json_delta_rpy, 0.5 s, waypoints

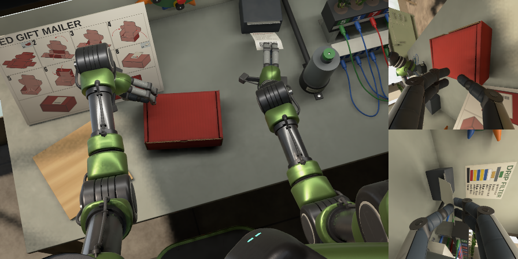R 634 -294 927, 91 -32 -25, 24 -5 97, 0, tips 0 -7 144, 12 7 147, -12 5 147. L 574 75 946, -27 -64 -72, 28 66 -70, 14, tips 0 16 145, 12 -15 146, -12 -15 146. Base. Camera 88 78 2168, 29 -8 -95, -27 -96 0

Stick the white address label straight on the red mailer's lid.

{"right": {"position": {"x": -20.9, "y": 21.7, "z": 19.1}, "rotation": {"roll": -0.1, "pitch": 0.0, "yaw": 0.0}, "thumb": {"thumb_x": 0.0, "thumb_y": 7.7, "thumb_z": -3.6}, "index": {"index_x": 0.0, "index_y": -8.7, "index_z": -3.9}, "middle": {"middle_x": 0.0, "middle_y": -9.2, "middle_z": -3.9}}, "left": {"position": {"x": 0.9, "y": -0.1, "z": -0.5}, "thumb": {"thumb_x": 0.0, "thumb_y": -0.6, "thumb_z": -0.2}, "index": {"index_x": 0.0, "index_y": 0.3, "index_z": -0.1}, "middle": {"middle_x": 0.0, "middle_y": -0.3, "middle_z": -0.2}}}
